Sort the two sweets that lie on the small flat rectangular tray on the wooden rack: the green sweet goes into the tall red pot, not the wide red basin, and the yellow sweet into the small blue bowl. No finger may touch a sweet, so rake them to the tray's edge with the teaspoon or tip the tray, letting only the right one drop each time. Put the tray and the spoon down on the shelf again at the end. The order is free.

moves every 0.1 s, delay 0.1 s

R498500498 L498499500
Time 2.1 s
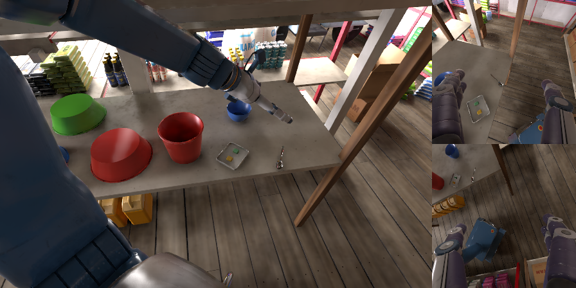C548 R641566272487589543597520487126t500425646i512574647m488574647e592511182 L533584364571563530540499408126t500575645i512426647m488426647e438501298

R499500496 L498500501
R499506496e506507526 L497506500e521510513
R499513497e506515526 L497512499e519517512
R499519497e506520526 L497518499e520523512
R499524497e507522525 L497523500e521524514
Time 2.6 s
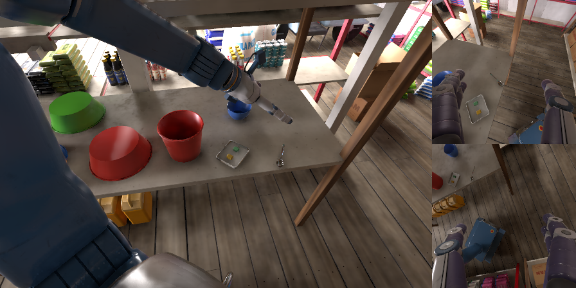C548 R642566272487589543597521487126t500425646i512574647m488574647e592511182 L534584365571563530540499408126t500575645i512426647m488426647e438501298

R499526497e507523524 L497525499e521525515
R499524497e507522524 L497522499e521524513
R498520496e506520524 L497519499e520523511
R498519496e505520524 L497518499e520523511
R498519497e505520525 L497518499e520523511
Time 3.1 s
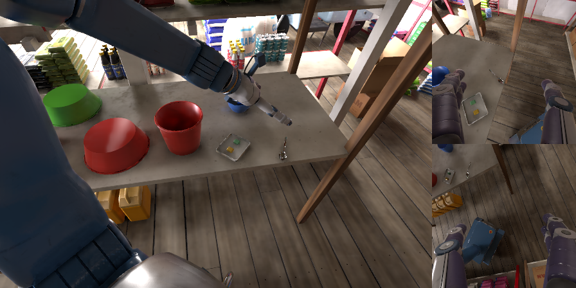C548 R642568272487589543597521487126t500425646i512574647m488574647e593510182 L534585365571563530540499408126t500575645i512426647m488426647e439501299

R499519497e505520525 L497518500e520522511
R499521497e506521524 L497520500e520524512
R499519497e505520524 L498518500e520523510
R498520497e505521524 L497518499e520523510
R498521497e505521523 L497520499e519524511
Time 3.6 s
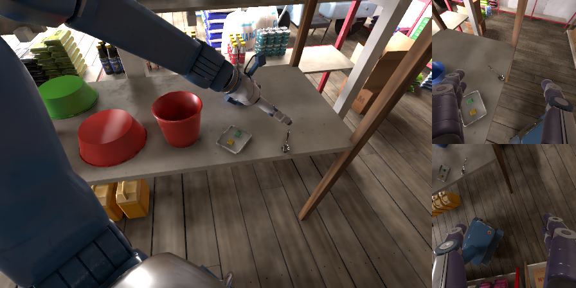C548 R642568272487589543597521487126t500425646i512574647m488574647e593511183 L534585365571563530540499408126t500575645i512426647m488426647e439502299

R498518497e505520523 L497517499e518522510
R499512497e504518524 L497511499e518520507
R499505497e504510524 L498504499e518512507
hold
L497498500
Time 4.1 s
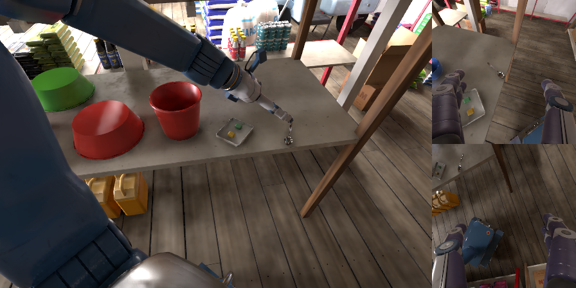C548 R642566272487589543597521487126t500425646i512574647m488574647e592511183 L534583365571563531540499408126t500575645i512426647m488426647e439501298

hold
hold
L497501499501502501500
L497504499501504503500
L499510504502508506500
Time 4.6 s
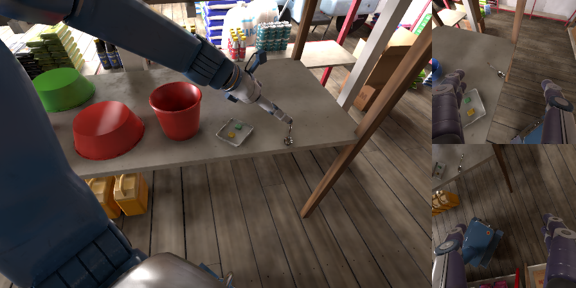C548 R642566272487589543597521487126t500425646i512574647m488574647e593511183 L534585365571564529537501407126t500575645i512426647m488426647e440502299

L500516509503511509500
L499527515504516513500
L497535519504520517500
L493538521504522520500
L489536522504522522500
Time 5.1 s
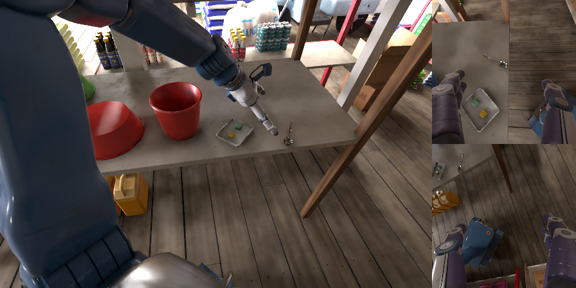C548 R642566272487589543597521487126t500425646i512574647m488574647e592511183 L534600373559580513505513401126t500575645i512426647m488426647e453507311

L485530520504521523500
L484525518504519523500
L482521518505519525500
L480520519505518526500
L480518519504516525500
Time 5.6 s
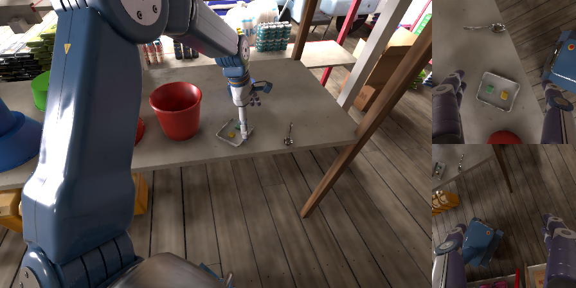C548 R642566272487589543597521487126t500425646i512574647m488574647e592511183 L525614383526597504465513407126t500575645i512426647m488426647e467515318

L480519519503515524500
L482522516502512519500
L486525512500508512500
L491521506499504505500
L495514502499502500500
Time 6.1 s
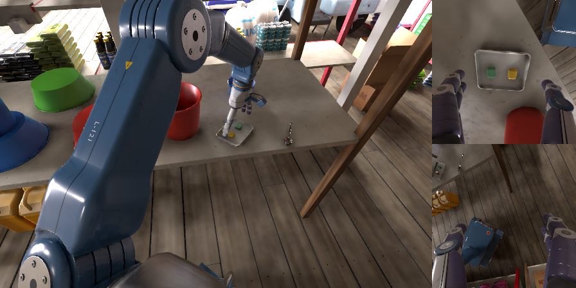C548 R642566272487589543597521487126t500425646i512574647m488574647e592511183 L516626392494600504444500417126t500575645i512426647m488426647e479527325

L497505499
hold
L499499498
hold
hold
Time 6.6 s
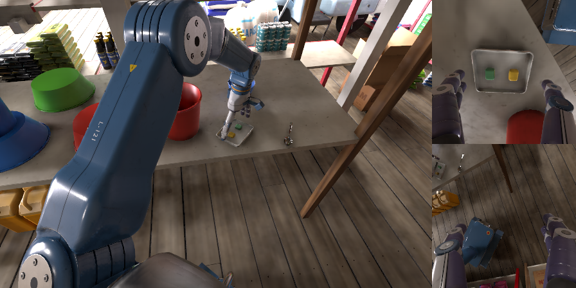C548 R642566272487589543597521487126t500425646i512574647m488574647e592511183 L516629392495600503443499418126t500575645i512426647m488426647e479529327

hold
L498498498
L498497497
hold
L498499498
hold
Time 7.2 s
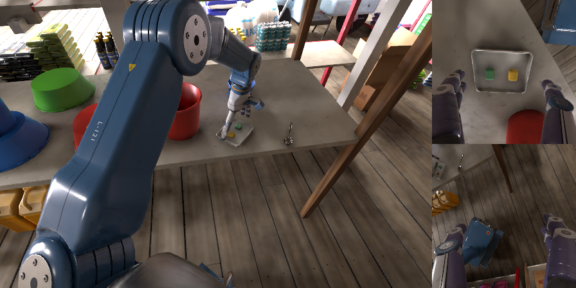C548 R642566272487589543597521487126t500425646i512574647m488574647e592511183 L516628392495600503443500418126t500575645i512426647m488426647e479529327

hold
L498500499
L497502499
L497504499
L498505499
L498505500
L498504500
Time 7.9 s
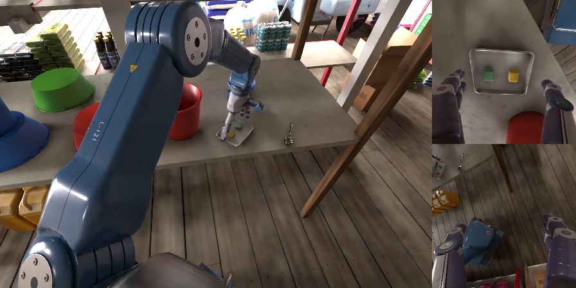C548 R642566272487589543597521487126t500425646i512574647m488574647e592511183 L516631392495600503443499418126t500575645i512426647m488426647e480530328

L497504499
L498504499
L498505499
L498505498
L498505498
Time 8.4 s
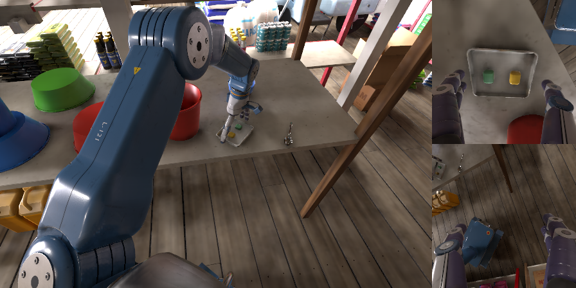C548 R642566272487589543597521487126t500425646i512574647m488574647e592511183 L515634393495600503443499418126t500575645i512426647m488426647e480532329

L498504498
L498504499
L498504499
L499505499
L499505498
